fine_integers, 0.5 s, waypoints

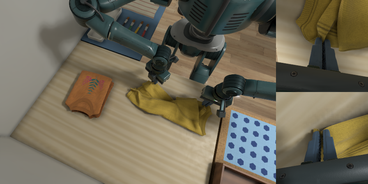R 293 -126 46, 0 0 -100, 43 91 0, 6. L 311 142 44, 0 0 -100, -5 -100 0, 3. Base. Camera 628 -90 684, -35 -13 -93, -39 92 1
29314,-12650,4551,-6834,-30624,25,646,31092,14162,4450,-31360,713,73,305,0,0,0

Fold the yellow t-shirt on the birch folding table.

29213,-13594,4729,-5876,-30820,30,691,30861,14210,4633,-31364,582,83,0,-17,8,0
